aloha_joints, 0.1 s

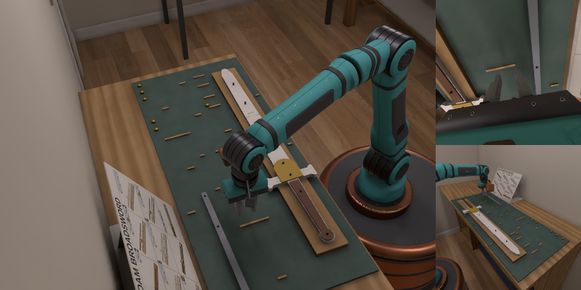R joints -31 11 87 0 82 110, 670 363 93, -1 0 -100, 98 19 -1, 30. Base. Camera 812 1183 1167, -7 -71 -70, -99 15 -5
[-0.536, 0.193, 1.522, 0.003, 1.430, 1.918, 0.27, 0.000, 0.000, 0.000]

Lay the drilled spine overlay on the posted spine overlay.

[-0.503, 0.284, 1.415, 0.001, 1.441, 1.887, 0.27, 0.000, 0.000, 0.000]
